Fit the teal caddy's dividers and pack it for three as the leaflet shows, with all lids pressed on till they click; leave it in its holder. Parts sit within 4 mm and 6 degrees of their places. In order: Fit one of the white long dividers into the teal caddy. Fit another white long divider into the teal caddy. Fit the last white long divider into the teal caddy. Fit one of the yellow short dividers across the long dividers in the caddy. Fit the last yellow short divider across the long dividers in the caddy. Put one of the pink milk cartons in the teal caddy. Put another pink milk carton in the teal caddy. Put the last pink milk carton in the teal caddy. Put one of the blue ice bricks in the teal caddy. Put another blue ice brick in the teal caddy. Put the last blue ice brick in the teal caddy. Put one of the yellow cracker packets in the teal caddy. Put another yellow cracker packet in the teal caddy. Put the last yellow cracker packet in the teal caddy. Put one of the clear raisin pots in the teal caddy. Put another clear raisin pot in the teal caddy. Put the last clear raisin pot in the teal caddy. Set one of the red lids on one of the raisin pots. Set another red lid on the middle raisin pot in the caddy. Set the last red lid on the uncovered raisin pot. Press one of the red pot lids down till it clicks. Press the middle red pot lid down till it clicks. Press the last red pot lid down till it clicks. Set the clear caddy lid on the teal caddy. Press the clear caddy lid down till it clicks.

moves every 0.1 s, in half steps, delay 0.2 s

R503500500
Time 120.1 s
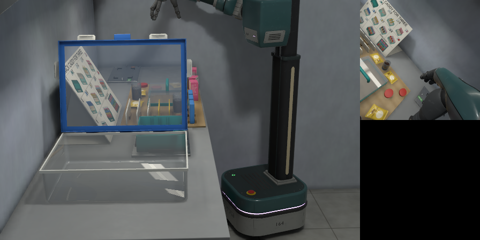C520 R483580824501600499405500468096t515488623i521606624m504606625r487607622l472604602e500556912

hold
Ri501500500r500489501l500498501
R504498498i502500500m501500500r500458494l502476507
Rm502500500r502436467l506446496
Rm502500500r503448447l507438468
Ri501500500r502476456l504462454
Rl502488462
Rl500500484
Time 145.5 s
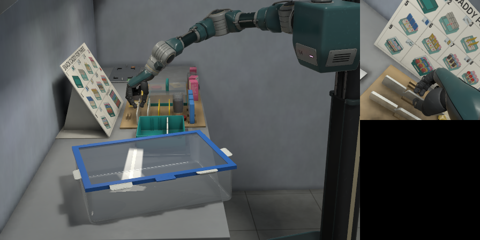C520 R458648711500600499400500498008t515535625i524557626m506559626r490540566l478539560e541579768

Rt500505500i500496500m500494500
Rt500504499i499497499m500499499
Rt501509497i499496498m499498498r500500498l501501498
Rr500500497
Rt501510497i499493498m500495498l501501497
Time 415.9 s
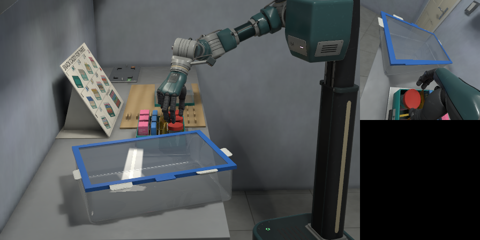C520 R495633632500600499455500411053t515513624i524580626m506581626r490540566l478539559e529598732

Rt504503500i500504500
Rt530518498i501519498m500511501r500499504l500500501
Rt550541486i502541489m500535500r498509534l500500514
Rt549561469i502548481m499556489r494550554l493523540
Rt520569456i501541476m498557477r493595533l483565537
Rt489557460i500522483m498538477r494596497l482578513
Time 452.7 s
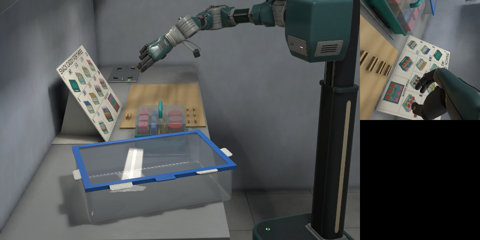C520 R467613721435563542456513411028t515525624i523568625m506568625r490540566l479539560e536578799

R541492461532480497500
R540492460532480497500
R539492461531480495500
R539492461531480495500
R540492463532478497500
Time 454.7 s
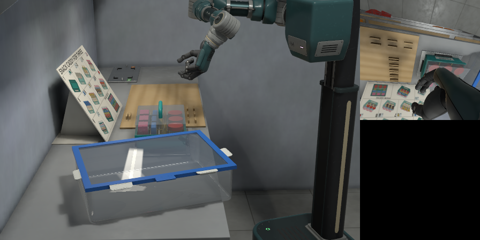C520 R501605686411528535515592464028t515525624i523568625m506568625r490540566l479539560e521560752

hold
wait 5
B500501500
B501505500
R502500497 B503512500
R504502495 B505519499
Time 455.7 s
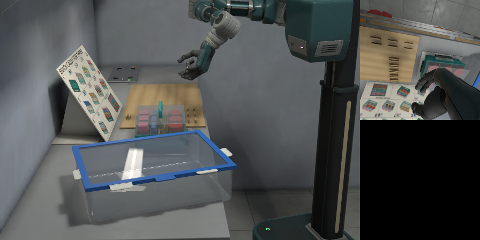C520 R501605685410528535515592465028t515525624i523568625m506568625r490540566l479539560e521560751

B507526499
B508532499
B509538498
B511543498
B512548498
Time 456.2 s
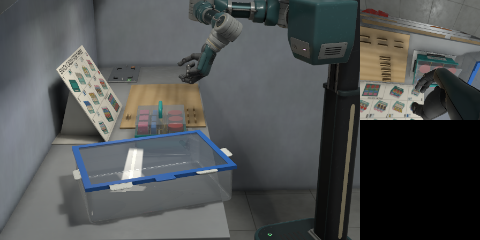C520 R502606673411528535515592465028t515525624i523568625m506568625r490540566l479539560e521560740

R501498498 B513553498
B514557497
B516561497
B516564497
B517567497
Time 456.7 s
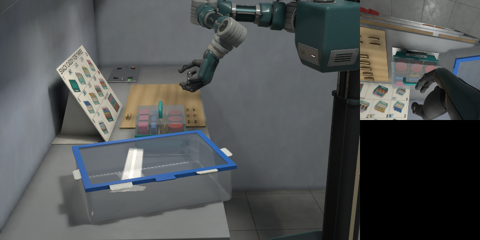C520 R503605646411528536514592465028t515525624i523568625m506568625r490540566l479539560e523560714

B517569497
B518570497
B518571497
B518571497
B518571497
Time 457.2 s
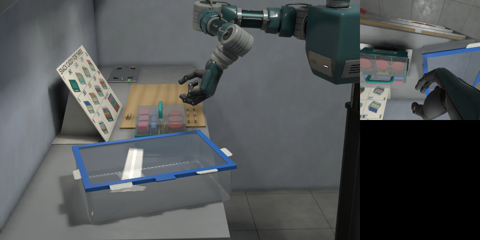C520 R503605610411528537514592465028t515525624i523568625m506568625r490540566l479539560e524560679

B518570497
B517569497
B516566497
B516563497
B515560497
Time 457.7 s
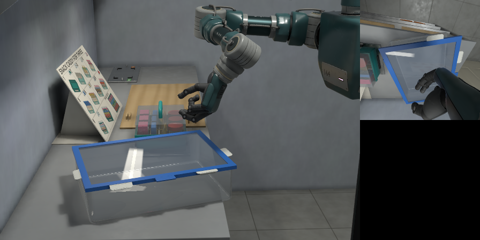C520 R503605573412528538514592465028t515525624i523568625m506568625r490540566l479539560e525560642

B514557497
B513552498
B512547498
B511542498
B509536498
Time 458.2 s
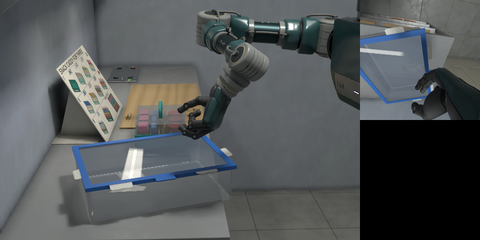C520 R503605543412528539513593465028t515525624i523568625m506568625r490540566l479539560e526560610

B508530499
B506524499
B504518499
B503512499
hold
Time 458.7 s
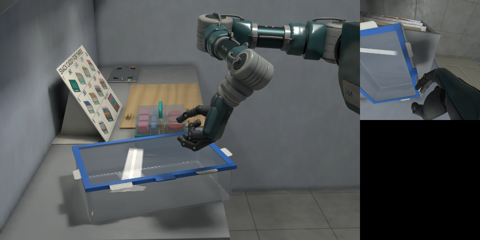C520 R503605526412528539513593464028t515525624i523568625m506568625r490540566l479539560e526560592

hold
hold
hold
hold
hold
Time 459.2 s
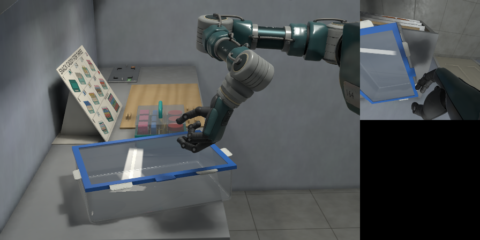C520 R503605525412528539513592464028t515525624i523568625m506568625r490540566l479539560e526560589

Rt500499500i500502500
Rt500492502i499510502m499492495
Rt500479502i496523502m499481480
Rt501470500i496531499m500476462
Rt501471497i495527496m501484459
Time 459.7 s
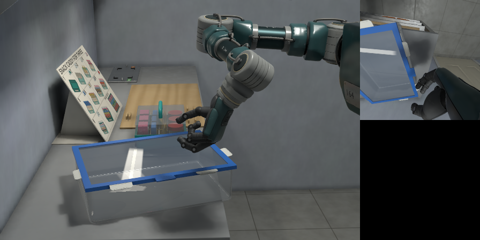C520 R503605525412528539513592464037t514517626i522579628m505559618r490540566l479539560e526560589

Ri495516496m501494474
Ri496506498m501500487
Rm500500495
Rm500500496
R504504498t500509501i500495501
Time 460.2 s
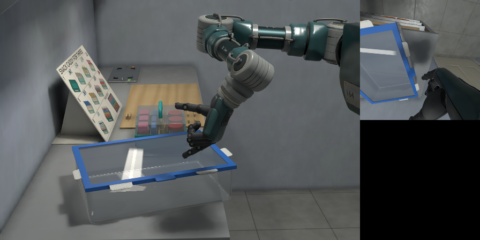C520 R503605524412528539513592464071t515488623i515606624m506544576r490540566l479539560e526560589

R506516495t500515502i500490502
R510526493t500515501i500487501
R512530491t500512500i500486500
R512530491t500510500i500488500
R510530493499500502500t500512500i500488500
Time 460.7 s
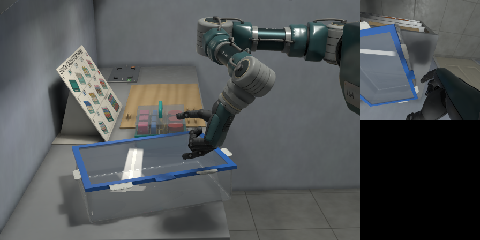C520 R504609524412528540513593464051t516503625i515593625m506543574r490540566l479539560e526562588

R510530493t500513500i500487500
R512530494t500511500i500488500
R510530493t500509500i500489500
R509530492t500507500i500495500
R506530495500502500500t500502500i500496500
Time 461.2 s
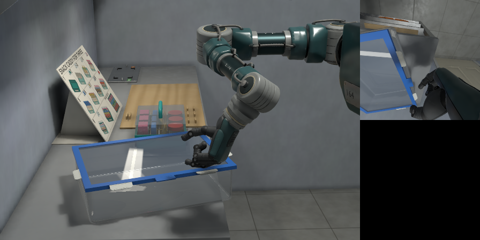C520 R506618522412527540512592464022t515521625i515573625m506543574r490540566l479539560e525568585

R502530497t500501499i500497499
R501530498t501509498i501488498m500500498r500500498l500500498
R497530500t500502500i500498500m500500501r499500500l501500500
R493528502t500509498i500493498m500500499r500500499l500500499
R489526504t499496501i499505501m500500501r500500501l500500501
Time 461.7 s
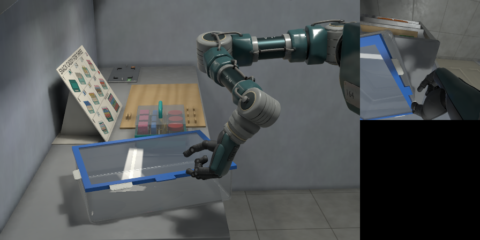C520 R506626521413527540512592464011t516528624i516564624m506543573r490540565l479539559e526572584

R489524504
R490522503
R493516502
R496508502
R500504500
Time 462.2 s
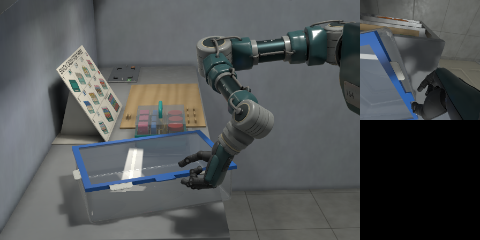C520 R503633523413527540512592464015t515525624i515568625m506543574r490540566l478539560e526576585

hold
hold
hold
R495502504
R487504508
R483506510
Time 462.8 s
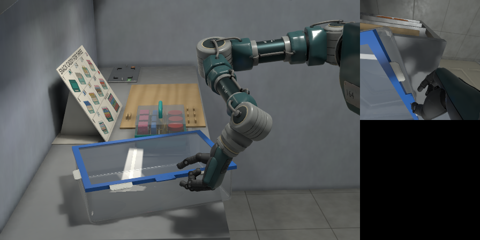C520 R502634523413527540512592464015t515525624i515568625m506543574r490540566l478539560e526576586

R482506507
R484506505
R485506506
R484506508
R484506508
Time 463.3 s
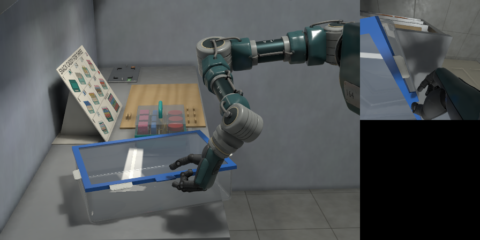C520 R497635525413527540512592464015t515525624i515568625m506543574r490540566l478539560e526576588

hold
hold
hold
Rt500504500i500498500
Rt500506500i500496500
Rt500506500i500496500
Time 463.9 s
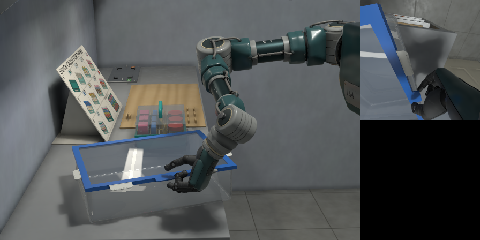C520 R495636527413527540512592464015t515526625i515567625m506543574r490540566l478539560e526577590

Rt500505500i500495500
Rt500505500i500495500
Rt500505500i500495500
Rt500505500i500495500
Rt500505500i500499500
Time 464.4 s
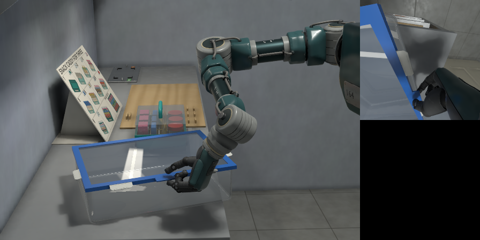C520 R495636527413527540512592464004t515534625i515561626m506543574r490540566l478539560e526577590

Rt500505500
Rt500505500
Rt500501499i501496499
Rt501506497i502490497m500500499r500500499l501500499
Rt501512494i503483494m500500497r500500497l501500497
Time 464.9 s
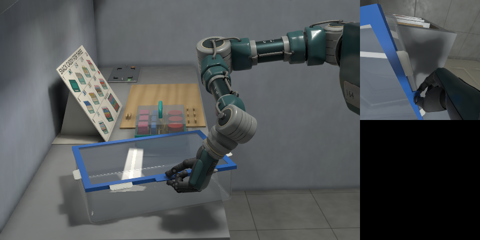C520 R495636527413527540512592464000t515541625i515560626m506543574r490540566l478539560e526577590

Rt502514494i503483493
Rt501511496i502487495m500500497r500500497
Rm500500497r500500497l501501497
Rm500500497
R500498500t502512495i502487495m500500497r500500497
R490500503500502500500m500500497r500500497l500500498
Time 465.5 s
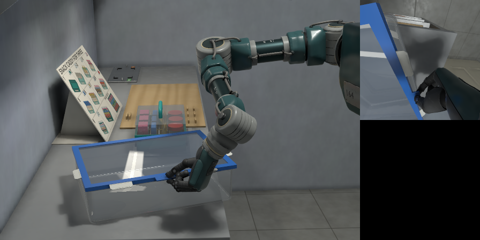C520 R495636527413527540512592464000t515542623i517557625m506543570r490540562l479539556e526577590

R479500505499506502500i502486495m500500497l500500498
R470498507499508502500t502513495i502484494m500500497r500501497l500500498e500494497
R468498509500508500500t502515494i502482492m500500497l500501498
R468498509500508500500m500501498
R470500507500508500500r499501499
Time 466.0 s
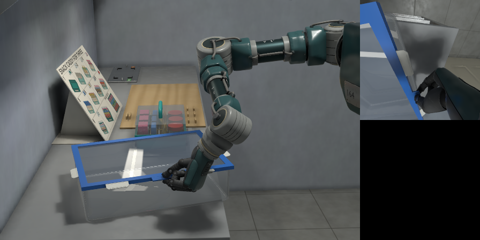C520 R491636527414527543511592463000t515543623i517557625m506544565r490540558l479540553e526576590

R470498507500508500500t503515494m500501499l500501499
R470498507500508500500
R468498509499508502500r500502499l500501500
R468498509500508503500
R468498509502508501500
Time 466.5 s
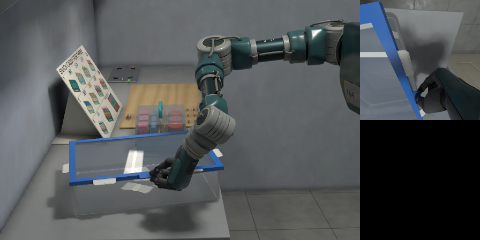C520 R483636530418528550509592462000t515543623i516557625m506545563r490542556l478542551e526576589

R472498507500506500500
R484498505500504500500
hold
hold
hold
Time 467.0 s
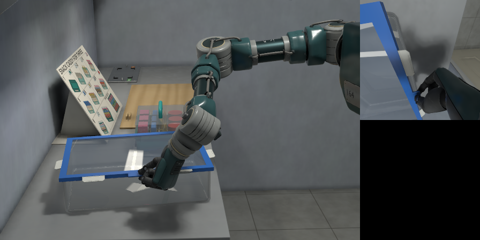C520 R477637532420528554506592462000t515543623i516557625m506545563r490543556l478542551e526576588

R488498503499504502500
R475498507499506502500
R468498509500508500500
R468500509500508500500
R470498510500508500500
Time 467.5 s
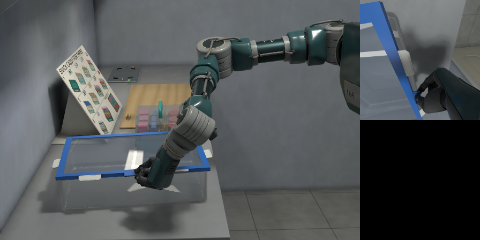C520 R474637533422528556505592462000t515543623i516557625m506545563r490543556l478542551e526577588

R470498510500508503500
R467498511500508503500
R468498509500506500500
R470496510500506500500
R476498509500506500500
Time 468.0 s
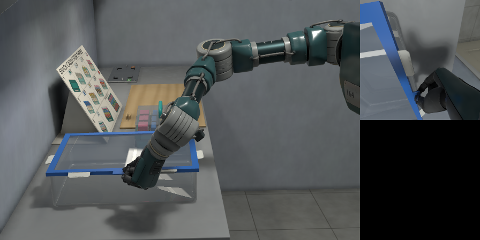C520 R466637535426527562502592462000t515543623i516556625m506545563r490543556l478542551e526577585

R484498505
hold
hold
hold
R500488503496502502500t503511496i502486495
R501476506493502502500t503509497i502489496
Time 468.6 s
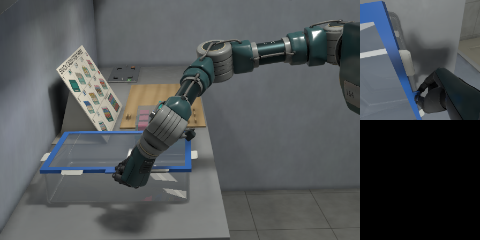C520 R462637537429528564502592462000t515543623i516556625m506545563r490543556l478542551e526578584

R500458507490500500500t503507498i502490497
R501444508486500499500t503505498i502491497e498468533
R500432513482500501500i501492497e499462544
R500426517480500500500t502504499
R501420523478502499500t502503499i500493498
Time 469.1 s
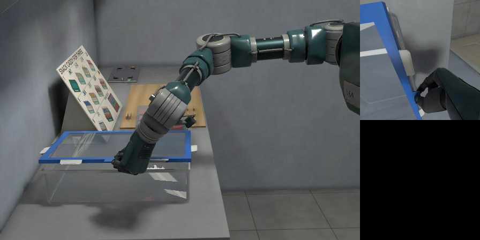C520 R462626538428534561501587452000t515543623i517557625m506545563r490543556l478542551e526571591

R500418530477502501500r500500501
R499420534477500501500i501494498m500500501
R500422540478500499500l500499501
R499424544478502499500t502502500
R500428547477502501500m500500501r500499501
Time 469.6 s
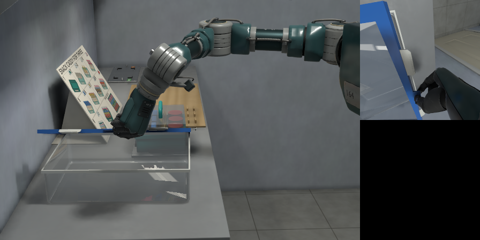C520 R462608544428545553501577436000t515543623i516558625m507545563r490543557l478542551e527565603

R499432552477502501500e522482561
R499434554477502501500e526478562
R499438554480500500500e529486561
R501448553481500498500
R501462543486500499500
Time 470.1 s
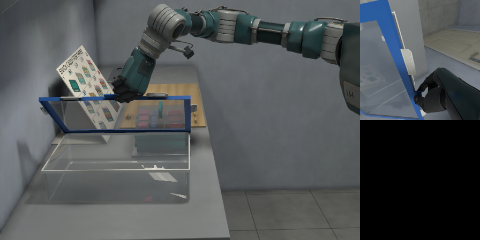C520 R462590556429555543500562422000t516542624i516557625m507545564r490542557l478541552e533559620

R501476528490500500500
R501490516
hold
R502500501500502500500
Rt501504499i501495499m500500501l501500501
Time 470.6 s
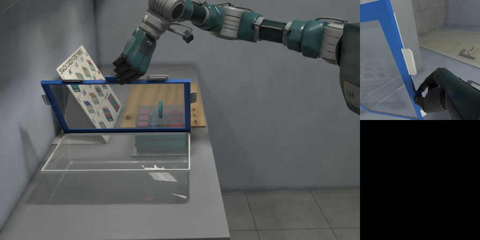C520 R462582564428559537501554416000t516542624i516557625m507545564r490542557l478541552e538559629

R502502501
R500500503
R500494510497500500500
R500484520493500500500
R501472536487500500500
R501462548484500501500
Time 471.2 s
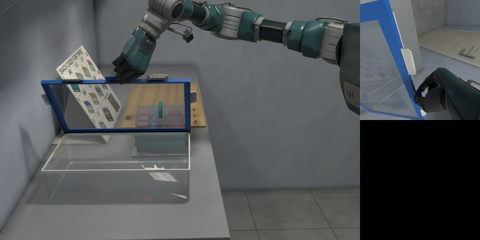C520 R462582564429560537501553415000t516542624i516557625m507545565r490542558l478541553e538559629

R501458563480500500500
R499460572478500499500
R500464577477502501500
R500468580477502501500t499504498
R499474582478500499500e544504545
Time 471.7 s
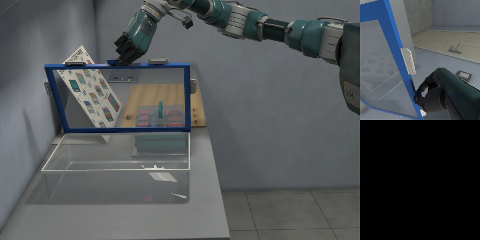C520 R462573577429565527501539408000t517542624i516557625m507545565r490542558l478541553e545559640

R499480582478500499500
R500484584476500499500
R498490586476500499500
R500498587477502501500
R498504586478502499500
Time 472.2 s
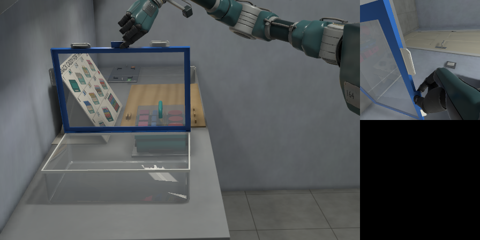C520 R462566598429569513501519402000t516541624i516557625m507545565r490542558l478541553e556561651

R499510582478500499500
R498514573481500498500
R498516560486500499500
R499518544488500499500
R499516529
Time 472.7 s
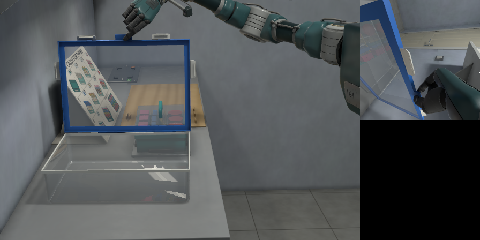C520 R462565621428570498500497400000t516540624i516556625m507545565r490542558l478541553e566565658

R499514514498500499500
R498512503
hold
R498510496501500498500t498505498i501497499
hold
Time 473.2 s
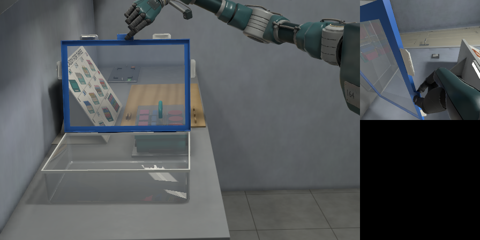C520 R462566627428569494500491400000t517540624i516556625m507545565r490542558l478541553e567566659

Rt498504499i500498499
R497506500501500498500t499502500i500499500
R498504506500500497500t500499500i500501500
R498504509498500499500i500502500
R500504510497500500500t500498499i500503500
R501502508497500500500t500498500i499504501
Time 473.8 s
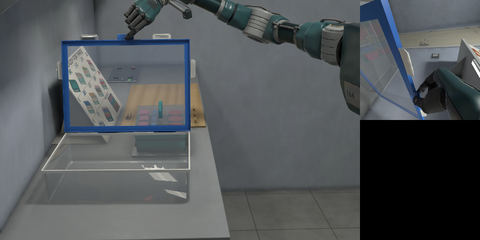C520 R462567629429570493500490400000t517538624i516556624m507545565r490542558l478541553e567566659

R502502507t500493500i499508501m500500501r500500501l500500501
R502500504498500499500t499492500i498511501m500500502r500500503
R503500502t499493500i499512501m500498505r500500504l500499502
Ri499510501r500500504l501498503
Ri500504500m500500503l501498503
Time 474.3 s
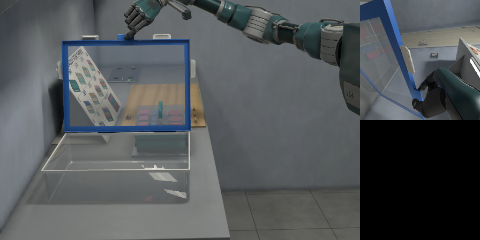C520 R462567631429570492500488401008t516531624i515564625m507545567r490542560l478541554e567566659

Ri500497500m500500502r500500502l501499503
Rt499499500i500495500m500500502r500500502l500500502
Rm500500503l500500502
Rr500499501
Rm499500502r500499501l500500502
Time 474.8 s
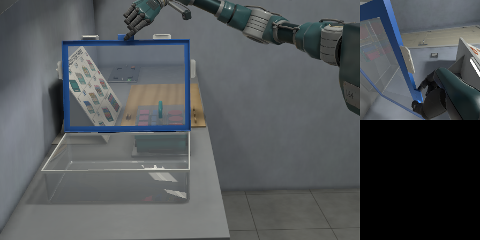C520 R462567631429570492500488401012t515529624i515567626m507543572r490542564l479539558e567566659

R504496498
Rr500499501
hold
hold
R510484503t500494501i500506500e504492501
R521468508t500488501i500512500
